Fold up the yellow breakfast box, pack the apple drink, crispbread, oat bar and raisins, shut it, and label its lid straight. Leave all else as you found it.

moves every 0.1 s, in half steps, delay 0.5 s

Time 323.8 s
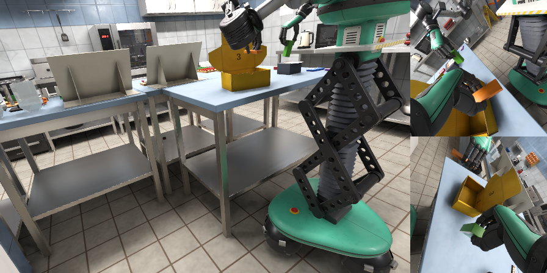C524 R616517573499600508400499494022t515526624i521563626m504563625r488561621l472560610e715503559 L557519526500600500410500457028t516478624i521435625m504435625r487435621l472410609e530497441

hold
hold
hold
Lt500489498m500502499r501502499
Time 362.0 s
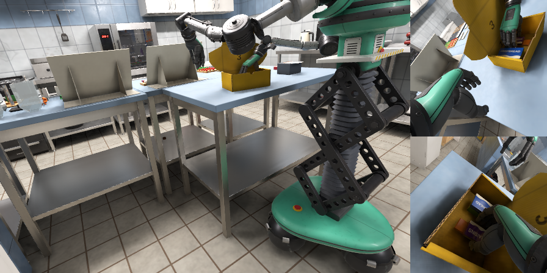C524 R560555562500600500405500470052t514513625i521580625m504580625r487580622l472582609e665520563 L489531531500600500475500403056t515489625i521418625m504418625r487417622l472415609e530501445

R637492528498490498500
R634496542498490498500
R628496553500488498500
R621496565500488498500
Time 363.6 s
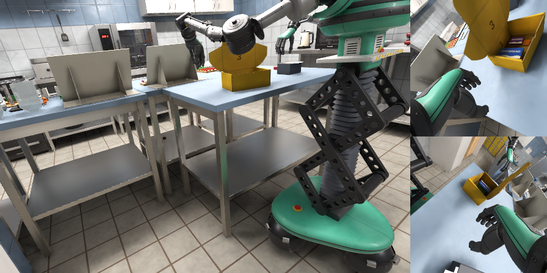C524 R624530609499600499414499449052t514513625i521580625m504580625r487580622l472582609e706505574 L489531531500600500475500403056t515489625i521418625m504418625r487417622l472415609e530501445

B498510493
B496519486
B495528481
B494537476
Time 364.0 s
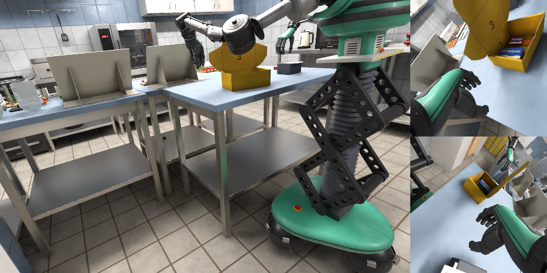C524 R624530609500600500414500449052t514513625i521580625m504580625r487580622l472582609e706505575 L490531531500600500475500403056t515489625i521418625m504418625r487417622l472415609e530501445

B493543472
B492548467
B491552464
B491554462
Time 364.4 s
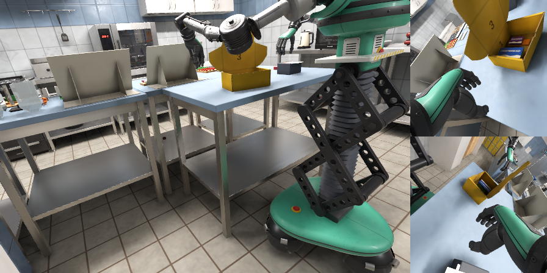C524 R625531605500600500412499452052t514513625i521580625m504580625r487580622l472582609e704505568 L487530531500600499472499404056t515489625i521418625m504418625r487417622l472415609e524501444

B490556462
B491556462
B491555463
B492551465
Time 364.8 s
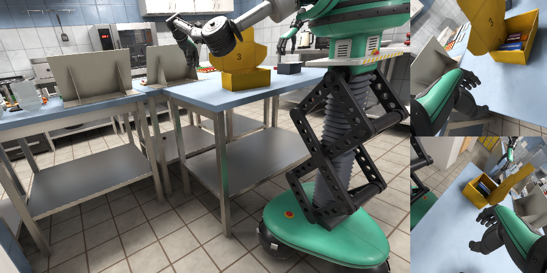C524 R622531593500600500409500459052t514513625i521580625m504580625r487580622l472582609e699505549 L479531531500600500464500407056t515489625i521418625m504418625r487417622l472415609e508501441

B492546469
B493540472
B493534477
B495527482
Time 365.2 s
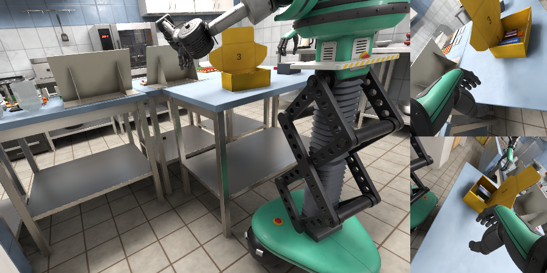C524 R618530578500600500405500469052t514513625i521580625m504580625r487580622l472582609e690505527 L469531532500600500454500411056t515489625i521418625m504418625r487417622l472415609e489501440

B496518488
B498509493
hold
hold
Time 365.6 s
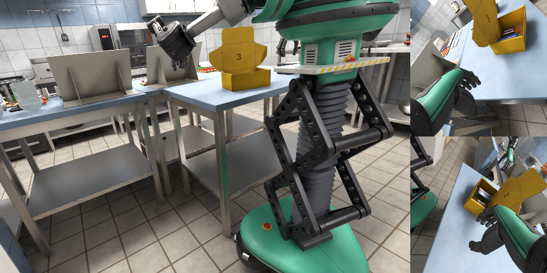C524 R614530568500600500403500477052t514513625i521580625m504580625r487580622l472582609e682505511 L462531534500600500447500415056t515489625i521418625m504418625r487417622l472415609e475501440

hold
hold
hold
hold
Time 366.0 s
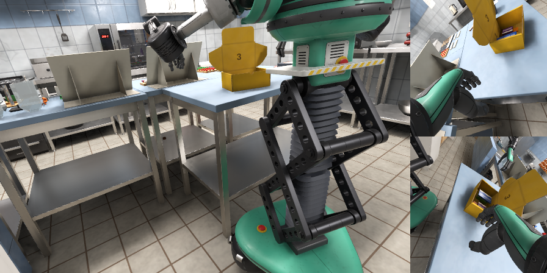C524 R613530565500600500402500479052t514513625i521580625m504580625r487580622l472582609e679505506 L460531535500600500445500416056t515489625i521418625m504418625r487417622l472415609e471501441

hold
hold
hold
Lt500501500i500498500m500502499
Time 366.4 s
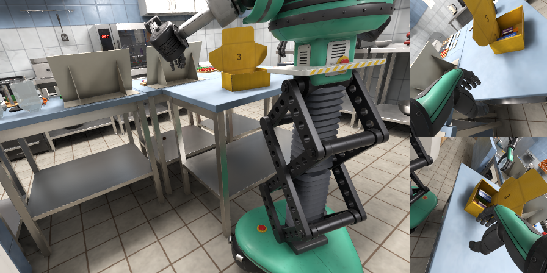C524 R613531565500600500402500479052t514513625i521580625m504580625r487580622l472582609e679505507 L461531535500600500445500416056t515489625i521418625m504418625r487417622l472415609e471501441

Lt500507501i498491501m500516493r501510497l501503500
Lt500515500i496483500m501530477r501528486l503523497
Lt500519499i495481499m502533463r502540462l507543479
Lt500516498i496486498m502521463r502529455l506540458
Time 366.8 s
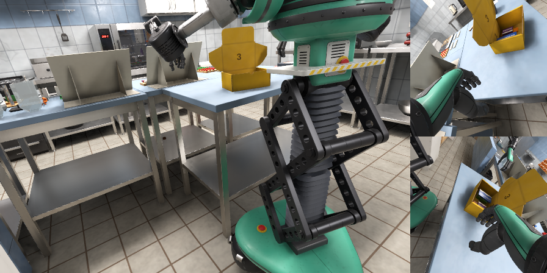C524 R613531565500600500402500479052t514513625i521580625m504580625r487580622l472582609e679505507 L461531535500600500445500416056t515489625i521418625m504418625r487417622l472415609e471501441

Lr502512463l503518459
Lm500503490l500502474
Lm500501494l500499493
Lm500499495r500500498l501500496
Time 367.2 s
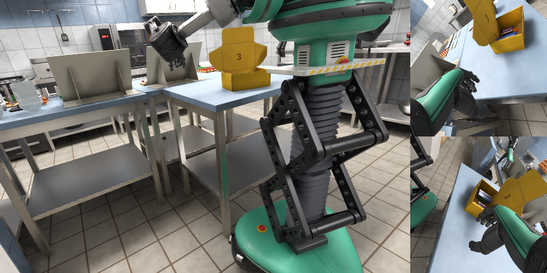C524 R613531565500600500402500479052t514513625i521580625m504580625r487580622l472582609e679505507 L460531535500600500445500416064t515503625i517401625m505449601r488448604l475442604e471501441

Lm500499497l500500498
Ri499502500m500499500 Ll500500498
Rt500493501i498509501m500488495r500493498l500498500
Rt500484501i496517501m501474479r501473486l503481497
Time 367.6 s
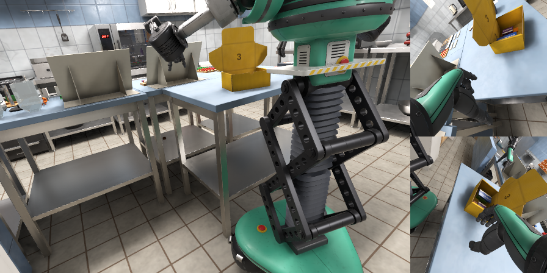C524 R613531565500600500402500479052t514513625i521580625m504580625r487580622l472582609e679505507 L460531535500600500445500416071t515512623i515396624m506457577r490460567l479461562e471501441

Rt500479499i495518499m502469462r502463466l506460480
Rt501482497i496516497m502478462r503471454l506461459
Rm501491473r501487464l501479460
Rr501497483l502498473
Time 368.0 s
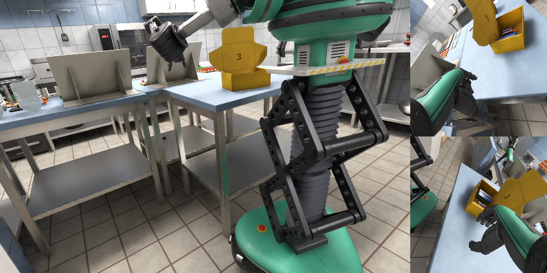C524 R613531565500600500402500479053t514512625i520583626m504576624r487579621l472582609e679505507 L460531535500600500445500416071t515512623i515396624m506456574r490460566l479461560e471501441

Rm500500494r500499493l501502490
Rr500501496
Rr500500498l500500498
Rr500501499
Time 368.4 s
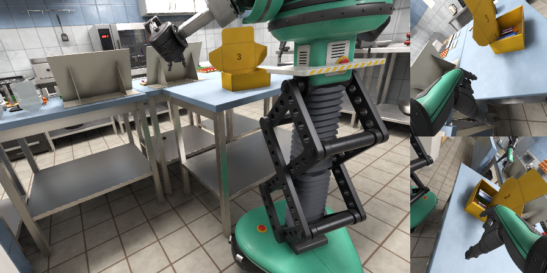C524 R613531565500600500402500479070t515489623i515605624m506544580r490540574l478537571e679505507 L460531535500600500445500416071t515512623i515396624m506456574r490460566l479461560e471501441

Rr500500499
hold
Rr500500499
hold
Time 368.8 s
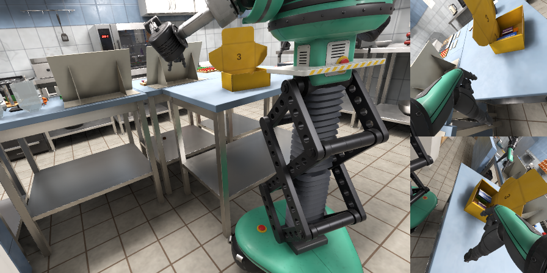C524 R613531565500600500402500479072t515488623i515606624m506544574r490540567l478539560e679505507 L460531535500600500445500416071t515512623i515396624m506456574r490460566l479461560e471501441

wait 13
R489486506514486509500t500511502i500495502 L523490505513518505500t500490501i500505501
R477474513531474517500t500517502i500489502 L547482510525536509500t500484501i500511501
R471466518540466523500t500516501i500489501 L563476514532548513500t500485501i500512501
R471468518540466523500t500511500i500488500 L563476514534548514500t500487500i500508499
R471468520540466523500t500511500i500489500 L561476513534548514500t500487500i500508499
R471470520540466523500t500513500i500488500 L558478515532548511500t500486500i500510500
R471470520540466523500t500506500i500488500 L556476514532548511500t500495500i500512500
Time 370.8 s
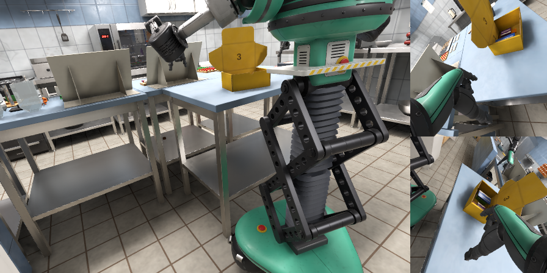C524 R611528567494599509404497471060t515497625i515600625m506544574r490540566l478539560e679506506 L465529536497600508436504423058t515503624i515403626m506456574r490460566l479461560e471502440

R470472524540466523500t500503500i500490500 L558478515532548511500t500497500i500510500
R464476531538464523500t500502500i500495500 L558478515532548513500t500498500i500505500
R461482545533462519500i500497500 L558480517532548511500i500503500
R453498565522460513500t500503500 L554480516532546511500t501501500
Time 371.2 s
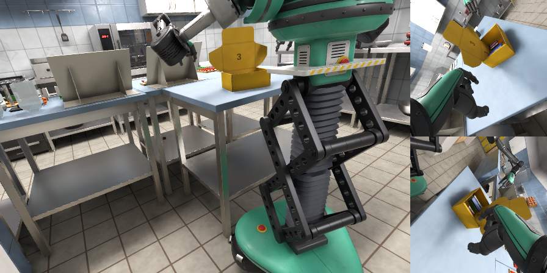C524 R604521572473591533415494448036t515513625i515584626m506544574r490540566l478539560e677507507 L477524540494595531414511451035t515486624i515416625m506456574r490460566l479461560e472505439

R446510576512462509500t500506499i500492499m500500499l501500499 L553480518530546511500t501494499i501509499m500500499r500500498l500500499
R459512556505474503500t500502500i500498500m500499500l501500500 L549484529528548512500t500498500i500503500m501500500r500500499
Ri500501500m500500501 L546488543526550510500t500499500i500498500m500500501
Rm500500501 L532498567521546507500i499496500m500500501r500500501
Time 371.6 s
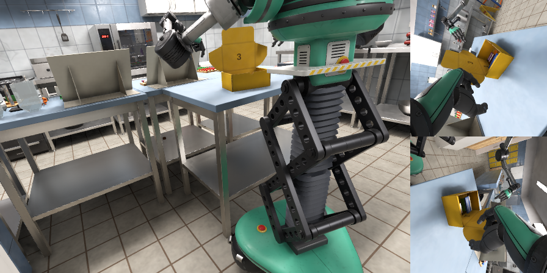C524 R597516578451575545431498428028t515517625i515575626m506544574r490540566l478539560e672508510 L489520544501585553402510485027t515482624i515425626m506456574r490460566l479461560e475508442

L518508586512542503500l500500501
L509510572504530501500
R500500502 L502506535
L497504505500502502500
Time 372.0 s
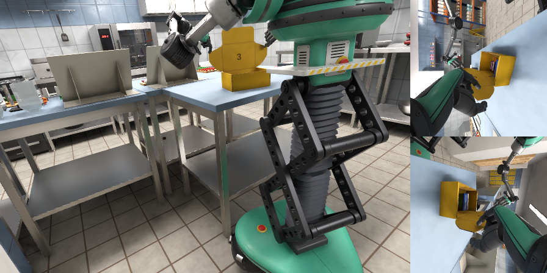C524 R588518589440571538446500416023t515520624i516572625m506543574r490540566l479539559e657502519 L499516551515574566402503519023t515480624i516428625m506457574r490460565l478461559e479508451

L497500497
hold
hold
R489508494t500505500i500496500 L512506503t500496500i500503500
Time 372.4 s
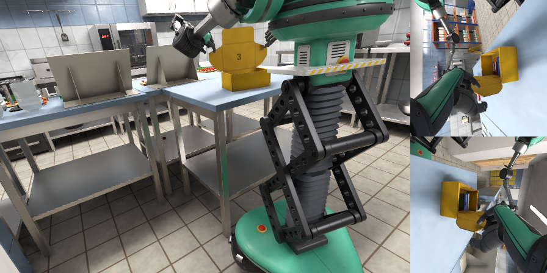C524 R589518589441571539445500416024t515520625i516574625m506544574r490540566l479539559e658502519 L503518563528571565408501540024t515481624i515426625m506457574r490460566l478461560e486501468

R477514485t500506500i500495500 L524512503t500495500i500504500
R469512481t500506500 L530510504i500504500
R472502486t500505500i500495500 L527502506t500496500i500504500
R477498491t500505500i500495500 L523498505t500497500i500504500
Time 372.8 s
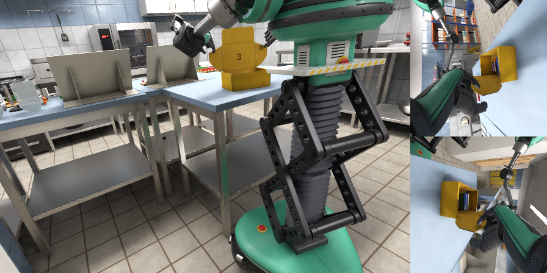C524 R589517589441571539445500416024t515520625i516574625m506544574r490540566l479539559e658502519 L502518563528571565408500539024t515481624i515426625m506457574r490460566l478461560e486501468

R483500494t500501500i500495500 L520498504t500497500i500504500
R490500498t500499500i500495500 L510500502t500496500i500504500
Ri500495500 L504500501i500504500
Ri500495500 Lt500496500i500505500
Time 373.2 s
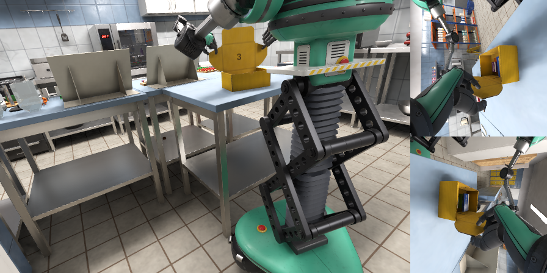C524 R584519586441571539445500416015t515526625i516569626m506544574r490540566l479539559e657505518 L507520564528571565408500539017t515475624i515430625m506457574r490460566l478461560e487503468

Ri500494500 Lt500496500i500505500
R502500498i500494500 L500500498i500505500
R503502495i501494500 L499500496t500501500i501505500
R505502489500502500500t500503499i500497499 L503500488500498500500i501505500
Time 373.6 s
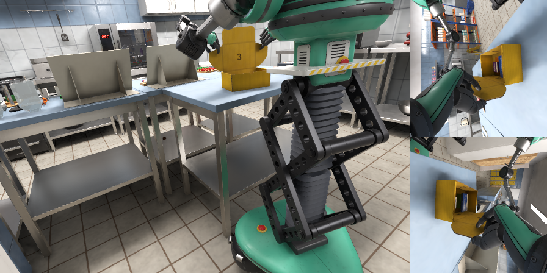C524 R581519586441571539445500416012t515527625i516562626m506544574r490540566l479539559e656505518 L510520565527571565408500539011t515471624i515435625m506457574r490460566l478461560e488504468

R504502482500504500500t501510498i501493497m500500499r500501499l500500499 L508502481500496500500i501505500
R501502476500510500500t502515496i502490495m500500497r500500497l500500497 L513502478500490500500i500506500
R496500471500518500500t501510498i501493497 L517502477500482500500i500506500
R491502467500532500500t501508498i501493497m500500497r500500497l501500497 L526502477500468500500t501494499i501504498m500500499r500500499l501500499
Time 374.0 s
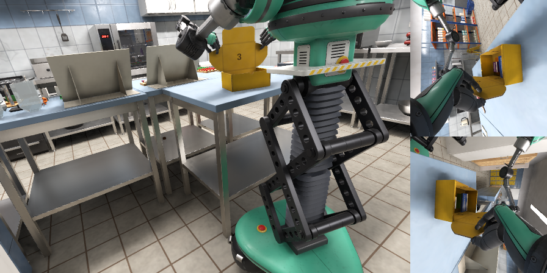C524 R582519585441571539445500416009t515526625i516556626m506544574r490540566l479539559e656505518 L510520565528571565408500539005t515469624i516441626m506457574r490460566l478461560e488504468

R483502466500544500500t501509498i501492497m500500497r500500497 L533502479500456500500t501489498i501505497m500500497r500500497l501500497e481532436
R476502462500550500500t502511497i501491497m500500497r500500497l501501498 L539502482500448498500t501488497
R472500461500554500500t503513496m500500497r500500497l500500498 L543502483500446498500t501488497i500503499m500500497r500500497l501500497
R467502464502556502500t503514495i501494497m500500497l500500498 L547502490500444498500t502488497i501504499m500500497r500500497l501499497
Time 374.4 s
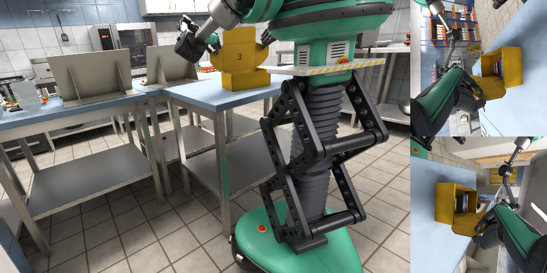C524 R582520581444571543440500420000t515533623i517552624m506544572r490540564l479539557e660509514 L511520561523571567406500533005t515472625i516447626m506457574r490460566l478461560e486508462

R462502469502556502500t502516495i501493497m500500497r500501497l500500498 L548502496500444500500t502488497i501505498m500500497r500500497
R460504477502554502500t502515496m500500497l500501498 L546502504502446500500t502487496i501507497m500500497r500500497l500500498
R461504483503550503500t502513496i502492497m500500497 L543502509504450499500t501486495i501509496m500500497r500500497l500500498
R463504490506544501500i502490496m500501498r500501499l500501499 L536502514506454499500m500500497l500500498
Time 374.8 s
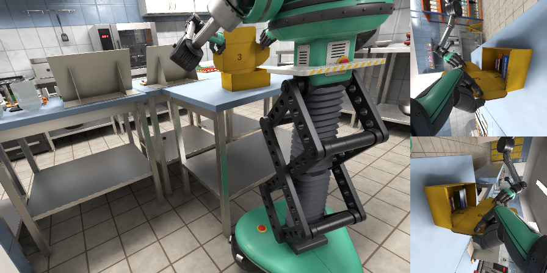C524 R579521575461571558417501444000t515533623i517547623m506544568r490540560l479540554e668515506 L517521557500571570400499500000t515467624i517452623m506456571r490460563l479461557e483514451

R466504495506538501500m500501498l500501499 L530502515506462501500t501486495i502511495m500500497r500499498l500499498
R478502497504524501500i501489495r499501499 L518500510503476503500m500500497
Rr499501499 L509500506m500499498r499499499l500499499
Lt501489497i502509497m500499498r499499499l500499499
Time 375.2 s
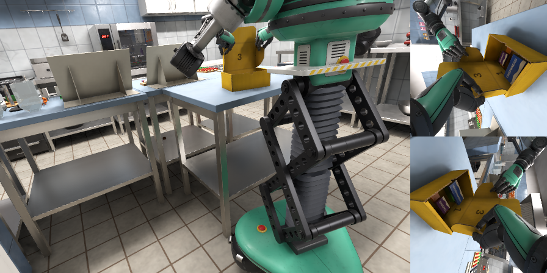C524 R573521570484570569403500477000t516536623i517549624m506544564r490541557l479540552e666520503 L525521557475570567406499465000t516465623i517452624m506456567r491460559l479460554e486518449

Lt501487496i502510496m500499499
Lt501486495i502511495r500499499l500499499
R495504497500500498500 L504502501502500500500t500484495i501512495r500498499
R491508494504500499500 L512504501505500503500
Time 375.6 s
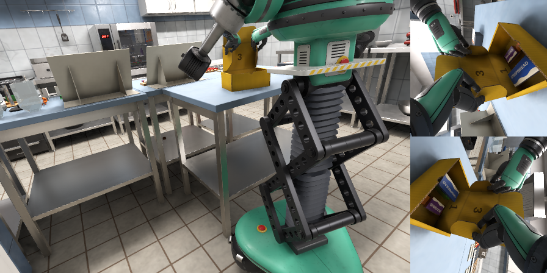C524 R569521570496568573400500495000t517535623i517549624m506545563r490542556l478541551e661523502 L529521559462568563414500449000t516464623i517452624m506456564r490459557l479459552e490521451

R491512484508500500500 L516510493507502504500
R499520475512498501500 L512518482511504506500
R507530467518494500500 L507530469516506510500
R515542460527488500500 L505542458524510513500e489522422
R522554458533484501500 L502552455527514516500t500485495i502514494e488520407
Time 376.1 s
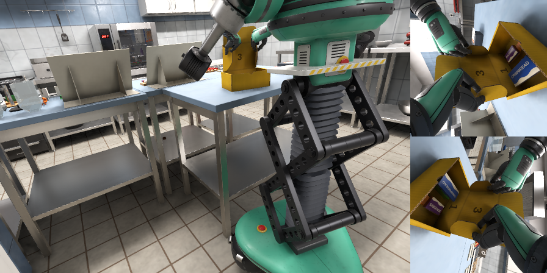C524 R568521569496567574400500495000t517535623i517549624m506545563r490542556l478541551e661523502 L530521559462567563414500448000t516464624i517451624m506455563r490458556l478458551e491522451

R523560462532484503500 L497558458527514516500e486510405
R521560472530486503500 L495562466526514514500e488504413
R517558479526488504500 L495560474524512511500
R513548487520490502500 L496550483519508508500t500481493
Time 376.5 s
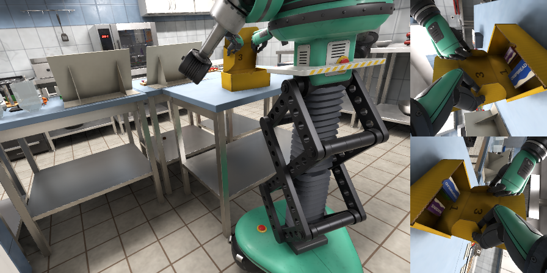C524 R569524565494559580400499493000t517535623i517549624m506545563r490542556l478541551e667526495 L532524554461559571413501451000t516464624i517451625m506455563r490457556l478458551e489525441

R507528495 L497528493
L500510500502502502500
hold
Lt502481494i494512494
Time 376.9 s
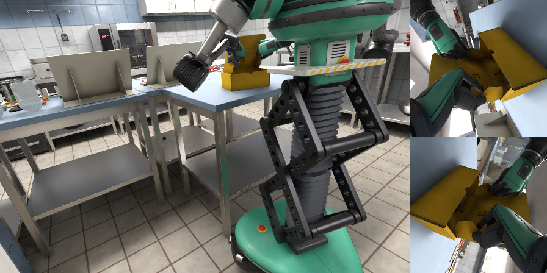C524 R573534557484540590401500483000t517535623i517549624m506545563r490542556l478541551e679527481 L532534546464541584408500460000t517467625i526454624m506455563r490457556l478458551e487527424

Lt502486495i494509495
L500502502t501495499i498504498
Lt501501500i505501500
Lt501502500i505500500
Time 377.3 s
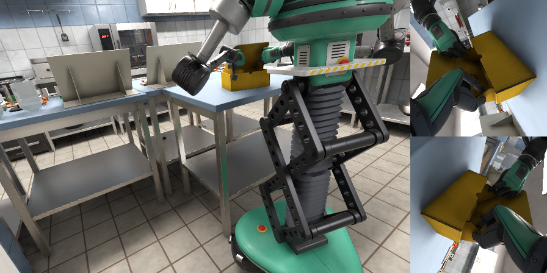C524 R574538556481534592402499480000t517535623i517549624m506545563r490542556l478541551e681527479 L532538545465534587407500463000t517467624i526454624m506455563r490457556l478458551e488527421

Lt500502500i503499500
Lt500502500i502498500
Lt500504500i501491501m500501503r500501502l500501502
Rt500513496i502490496r500501499 Lt499510499i496482501m500501506r500501504l500501503
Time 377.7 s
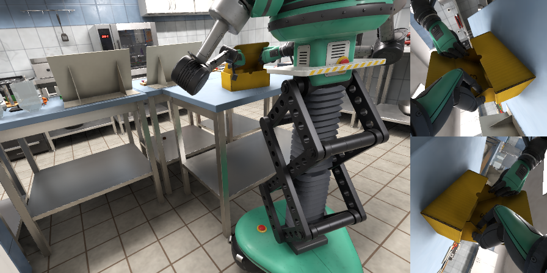C524 R574538556481534592402499480000t517535623i517549624m506545563r490542556l478541551e681527479 L532539545465534587407500463000t516467624i522452625m506455563r490457556l478458551e488527421

Lt499511499i495482501m500500506r500503504l501502506
Lt499508499i492488500m500500506r500501506l500501504
R500502500 Lt499500500i494495500m500500505r500500504l500500503
Rt500514496i502487495 Lt499495501i496498500m500501504r500499503l500500502
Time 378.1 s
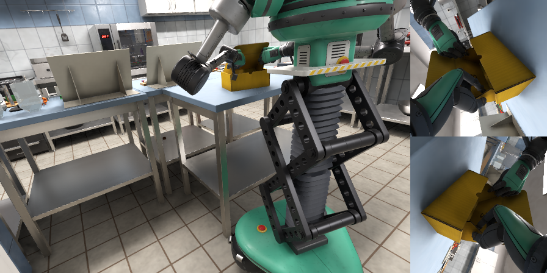C524 R574538556481534592402500480000t517535623i517549624m506545563r490542556l478541551e681527479 L532539545465534587407500463003t516471625i527451625m506455563r490457556l478458551e488527421

R500500500 Lt500494501i497499500r500500502
Lt500494500
Rt501517494 L501498496500504500500t500495500i498500500m500500501r500500502l501500501
L504492472492524498500t500495499r500501501
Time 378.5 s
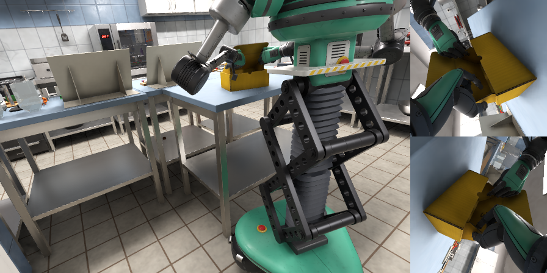C524 R574538556481534592402500480000t516536623i518549624m506545563r490543556l478541551e681527479 L532539545465535587407500463023t515482624i520432626m506456571r490460562l478460556e488527421

L501482447480542496500
Rt502517494i494489494 L476472443467536493500t500496499l500501501
L451468454457520491500
Rt503517494i495488494 L435460469449504489500t500501500
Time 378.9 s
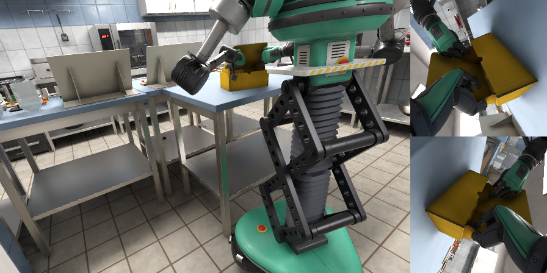C524 R574538556481534592402500480000t517534624i525546624m506545563r490543556l478541551e681527479 L532539545465535587407500463019t515478625i516431626m506457574r490459565l478460558e487526421

L431452479445490488500
Rt505517494i498488494 L441440487448478485500
Rt507513495i501494497 L461432493453466481500
Rt505508498i500498499 L480428498457458480500
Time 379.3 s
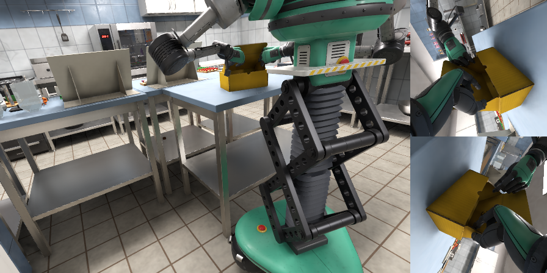C524 R574538556481534592402500480000t517534624i525546624m506545563r490543556l478541551e681527478 L530535536484548586402500482015t515474624i515431626m506457574r490460566l479461559e467499422

Rt504506498i500498499 L496426501461454481500
Rm500500501r500500501 L502426502465454482500
L503426503467452481500
L510434510472450479500
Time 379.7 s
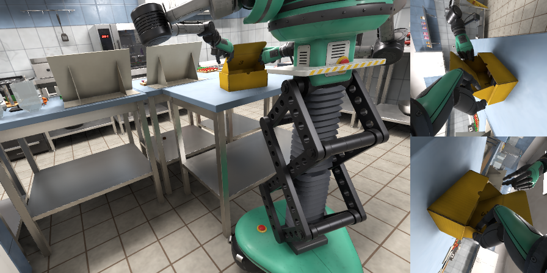C524 R574538556481534592402500480000t515535624i517548624m506545563r490543556l478541551e681527479 L517526531484576563404502473016t515475624i515431626m506457574r490460566l479461559e464488423

L520442519476448478500
L537462535486446479500
L556480551498444479500
L570496564507442479500
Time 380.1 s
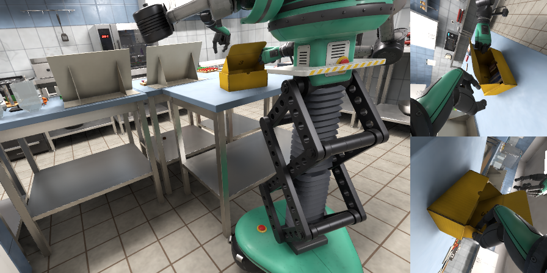C524 R574538556481534592402500480000t516535623i517550625m506545563r490543556l478541551e681527479 L516512531480591535417504444017t515475624i515431626m506457574r490460566l479461559e464488434

L577504570513442480500
L580508573514442481500
L582510573516442481500
L582510573517442479500
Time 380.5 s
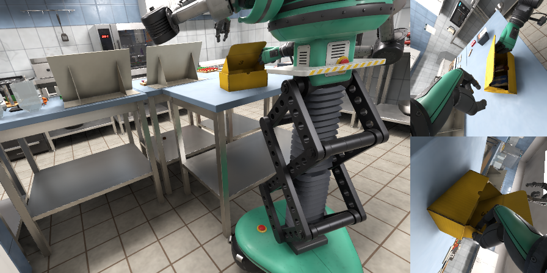C524 R574538556481534592402500480000t516535623i517549625m506545563r490543557l478541551e681527479 L522502535486598516443505418017t515475624i515431626m506457574r490460566l479461559e469489449

L582510573516444481500
L560508552511460486500e567506558
L529504525508480493500
Ri501496499l500500501
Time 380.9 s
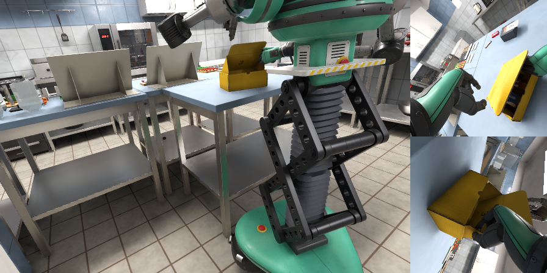C524 R574538556481534592402500480000t516535623i517549625m506545563r490543557l478541551e681527479 L537503549492598519481517403017t515475624i515431626m506457574r490460566l479461559e481494466

hold
hold
hold
hold
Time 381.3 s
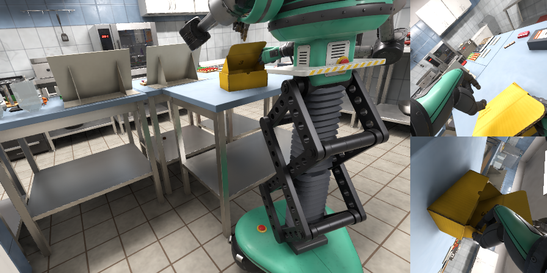C524 R574538556481534592402500480000t516535623i517550625m506545563r490543557l478541551e681527479 L551504561496597525515525404017t515475624i515431626m506457574r490460566l479461559e494496478

L500502502
hold
hold
Rt502507498i500495498
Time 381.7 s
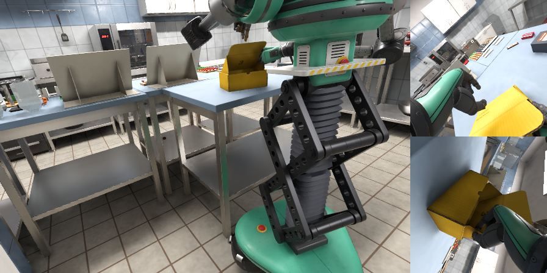C524 R574538556481534592402500480000t516535623i517549625m506545563r490543557l478541552e681527479 L551505561496596526516527405017t515475624i515431626m506457574r490460566l479461559e493496478

Rt503509497i501493497l501500499
Rm500500499r500500499
Rt502506499i500497499 Lt500501500i500499500
Ri500497499 Lt500511502i500487500m499497507r500500503
